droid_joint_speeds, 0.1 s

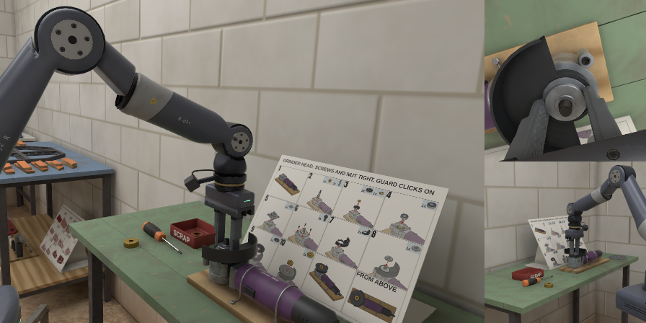R joints -11 42 71 0 67 -13, 573 99 101, 1 0 -100, -40 92 0, 39. Torso joints 453. Camera 348 -617 411, 32 93 -17, 95 -32 6

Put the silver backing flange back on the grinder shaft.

[0.00, 0.01, -0.01, 0.00, 0.01, 0.00, 0.53, 0.000]
